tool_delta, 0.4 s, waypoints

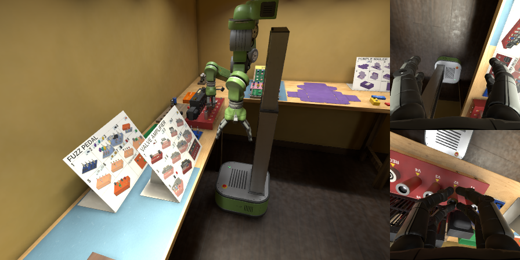R 79 587 1282, -3 100 -2, 5 -2 -100, 2, tips 19 -9 147, 18 9 146, -18 10 147, -18 -7 146. L 158 518 798, 0 100 0, -98 0 18, 126, tips 18 74 147, 18 -74 147, -18 -74 147, -18 74 147. Base. Camera 722, -2 51 86, 100 4 0

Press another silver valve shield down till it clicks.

R499491490502505472498t500508498i500492499m500489498r500509498 L501501501 B500500500
